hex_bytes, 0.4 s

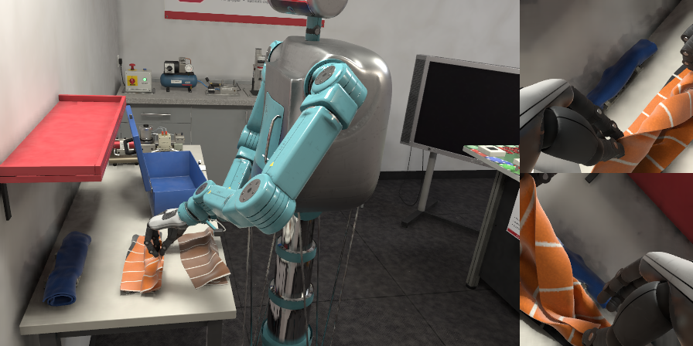R -262 716 1201, -60 79 -13, -77 -62 -18, 35, tips 15 22 125, 21 72 126, 4 72 126. L -229 658 1042, -17 98 1, 98 17 -3, 0, tips 16 -39 125, 24 -51 126, 3 -50 126. Base. Camera 768, 2 37 93, 100 -6 0

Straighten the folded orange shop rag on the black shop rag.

8047EB818959804801BDD7FE8438008007D18007FF7D8800800800800800800800FFF800800800800800800800800800800800800
